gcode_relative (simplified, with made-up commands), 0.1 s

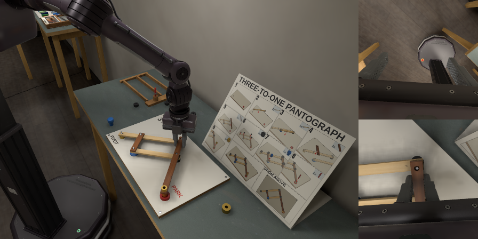R 80 -699 47, 1 0 -100, 16 -99 0, 19. L 429 291 355, 0 0 -100, 0 -100 0, 110. Base. Camera -608 -983 704, 74 31 -60, 38 -93 -1

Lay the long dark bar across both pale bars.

T1 G91 G1 X-0.5 Y0.3 Z-1.5 A0.0 B0.0 C0.0 S0.0
